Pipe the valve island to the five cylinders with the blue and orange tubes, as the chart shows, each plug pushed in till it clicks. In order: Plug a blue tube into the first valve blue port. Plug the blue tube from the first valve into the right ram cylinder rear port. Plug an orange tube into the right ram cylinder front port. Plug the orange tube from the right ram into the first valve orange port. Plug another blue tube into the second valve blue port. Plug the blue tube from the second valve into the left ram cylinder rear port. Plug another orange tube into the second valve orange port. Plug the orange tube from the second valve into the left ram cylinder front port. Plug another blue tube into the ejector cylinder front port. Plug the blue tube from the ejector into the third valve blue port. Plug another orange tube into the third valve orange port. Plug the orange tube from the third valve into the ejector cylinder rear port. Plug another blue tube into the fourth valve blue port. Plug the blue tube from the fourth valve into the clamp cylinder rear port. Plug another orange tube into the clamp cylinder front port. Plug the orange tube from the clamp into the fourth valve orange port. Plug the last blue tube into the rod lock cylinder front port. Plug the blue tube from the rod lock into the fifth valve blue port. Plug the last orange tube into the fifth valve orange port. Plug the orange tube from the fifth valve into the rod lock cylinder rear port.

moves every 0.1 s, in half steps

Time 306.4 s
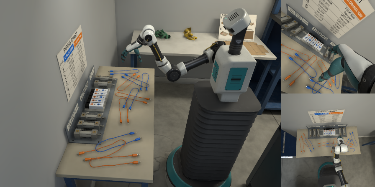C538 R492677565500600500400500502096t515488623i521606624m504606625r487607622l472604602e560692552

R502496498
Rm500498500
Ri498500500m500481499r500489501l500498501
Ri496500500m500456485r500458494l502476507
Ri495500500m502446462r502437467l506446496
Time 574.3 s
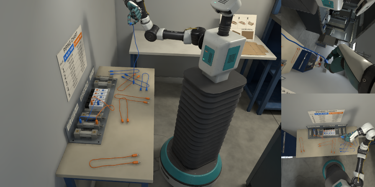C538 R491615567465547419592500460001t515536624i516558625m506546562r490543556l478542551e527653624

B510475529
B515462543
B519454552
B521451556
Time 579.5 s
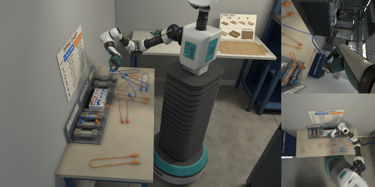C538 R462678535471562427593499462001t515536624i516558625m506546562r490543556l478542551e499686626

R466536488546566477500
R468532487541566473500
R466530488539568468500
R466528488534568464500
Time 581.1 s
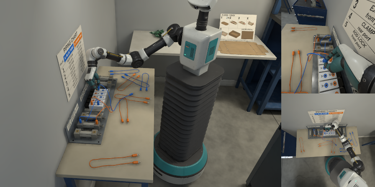C538 R436713533542588479445506416001t515536624i516558625m506546562r490543556l478542551e499691594

R491572507481544474500
R496570502489524487500
R502552498
R502534498
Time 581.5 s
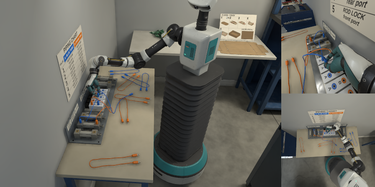C538 R435726533546580462430506429001t515536624i516558625m506546562r490543556l478542551e503697599

R502514500
hold
hold
hold
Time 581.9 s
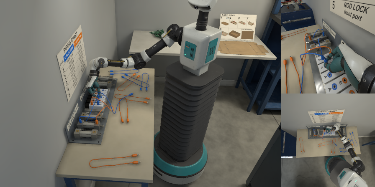C538 R435729533546580462430506429001t515536624i516558625m506546562r490543556l478542551e503698599

R504494500500502500500
hold
hold
R502496500
R504498502
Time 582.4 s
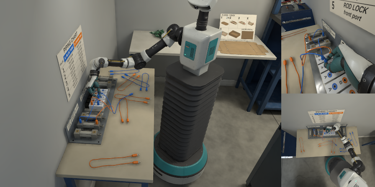C538 R435729533545580461429506430001t515536624i516558625m506546562r490543556l478542551e503698599

R506502503496500502500
R511504505494500503500
R510506503
R508506501
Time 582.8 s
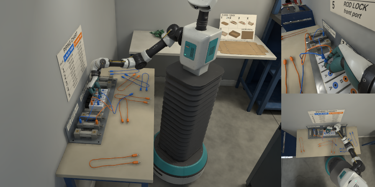C538 R436730534544580459429503429001t515536624i516558625m506546562r490543556l478542551e505699602

R504506500498500500500t501524489i505475488
R502508500
R502508500
R504506500
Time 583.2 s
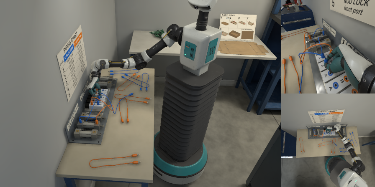C538 R436732534545579458429503429001t514536623i516558625m506546562r490543556l478542551e505700602

R504506500
R504510502
R504510502
R502496500
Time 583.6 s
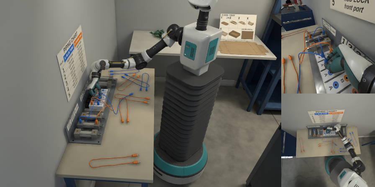C538 R436733534544579458429502429001t514536623i516558625m506546562r490543556l478542551e505700602

hold
hold
hold
R504494500
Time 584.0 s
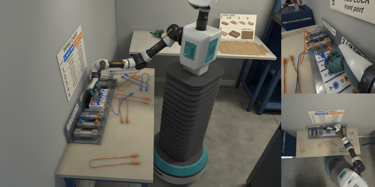C538 R436733534545579459429503429001t514536623i516558625m506546562r490543556l478542551e505700602

hold
Rt504524490
R504498500t506536481i507464479m500499501
R506504499t507538479i509462477
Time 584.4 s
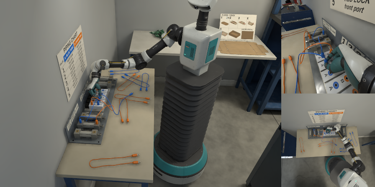C538 R436733534544579458429503429000t514536623i516557625m506545563r490543556l478542551e505700602

R508510501t507539478i509461476
R508516501t506536481i507464479m500500499
R506522503t507538478i509461475
R508526503
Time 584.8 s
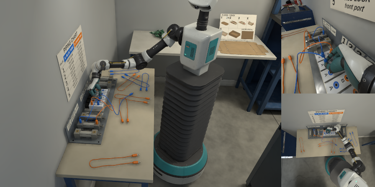C538 R436734534544579458429501429000t515537623i516558625m506545562r490543556l478542551e505700602

R508526503
Rt505537479
hold
R510516501
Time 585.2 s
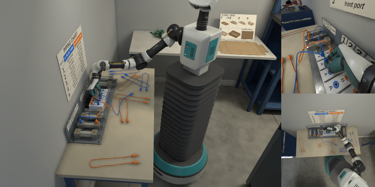C538 R436735534544579457429501430000t515538623i516558625m506545562r490543556l478542551e506700602

hold
R508514501
R506504499502498500500
R504494500500498500500t503527488i506470485
R504494500500500500500t501508497i502490497
Rt500499500i500501500
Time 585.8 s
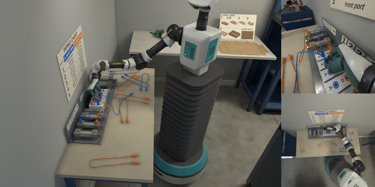C538 R436735534544579458429501429000t515537623i516558625m506545562r490543556l478542551e506700602

Rt501498500i500504500
Rt500496500i499505500
hold
Rt500497500m500500501r500499501l500500501
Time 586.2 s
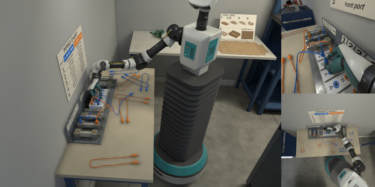C538 R436735534544579458429501429007t515533623i515564626m506545562r490543556l478542551e506701602

Rt500497501m500497504r500498504l500498504
Rm500500505r500499503l500499503
Rt500498501m500498506r500499506l501499505
Rm500501507
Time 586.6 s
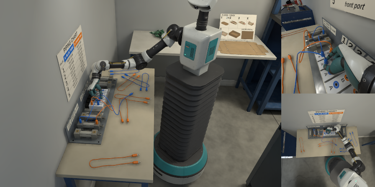C538 R436735534544579458429501429010t515530624i515565626m506543567r490541560l478540555e506700602

Rr500500504l500500503
Rm500501504r500500502l500500502
Rt500499500i500501500r500500502
R498488504t500498500i500502500m500500502
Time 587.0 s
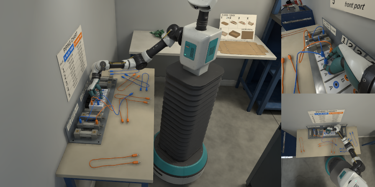C538 R436735534544579458429501429010t515529624i515565626m506543573r490541564l478540559e506700602

R493476511r500499501l501499501
R489452523r500499501
R488424538
R508406551502502502500
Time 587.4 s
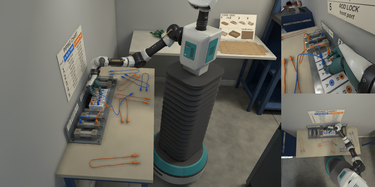C538 R433727538544579458429501429013t515527624i515567626m506543574r490540566l479539560e503698606

R539404560504504502500
R570414565510506503500
R586428567517508504500
R588442569525512503500
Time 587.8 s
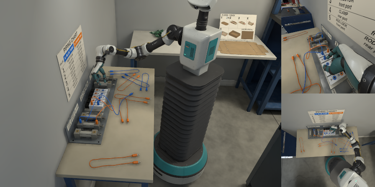C538 R444710551539583461426504433013t515527624i515567626m506543574r490540566l479539560e506694630

R578456570533518504500
R556470566537522504500
R507488544533520504500
R460502519528516503500
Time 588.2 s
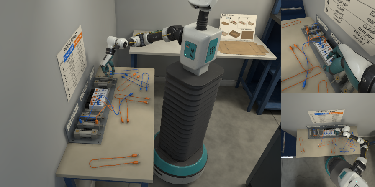C538 R454705564532592476417515446013t515527624i515567626m506543574r490540566l479539560e508680649

R432514500522512500500
R422522490516508498500
R432524489
R457522495
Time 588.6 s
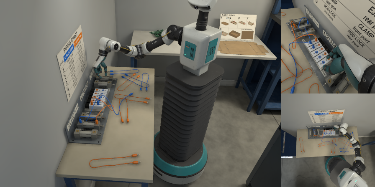C538 R439709564531594484414521453013t515527624i515567626m506543574r490540566l479539560e504694626

R480514500
hold
R500498498
hold
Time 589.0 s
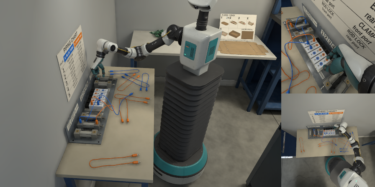C538 R436711564531594484414520453013t515527624i515567626m506543574r490540566l479539560e504695623

hold
hold
B502504499
B504510497
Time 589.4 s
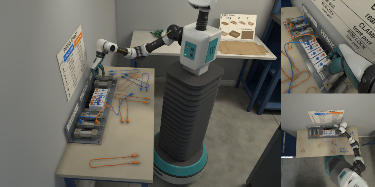C538 R436711564531594484414520453013t515527624i515567626m506543574r490540566l479539560e504695622

B508517495
B511524493
B514532491
R502498496 B517539489
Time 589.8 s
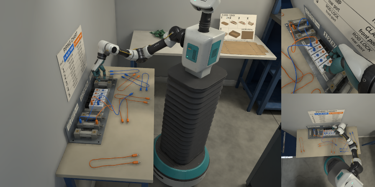C538 R440711557530594484413520455013t515527624i515567626m506543574r490540566l479539560e508695614

B520544487
B522548485
B525554484
B527558483
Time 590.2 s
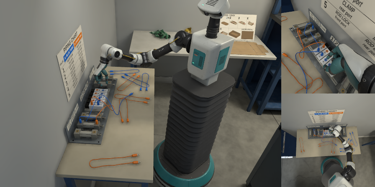C538 R446711542530594482411520458013t515527624i515567626m506543574r490540566l479539560e517695596

B528561482
B529563482
B530564482
B530565481
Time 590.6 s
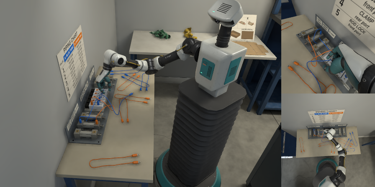C538 R453711522529594481409520463013t515527624i515567626m506543574r490540566l479539560e526695572

B530566480
B530565481
B530564481
B528561482
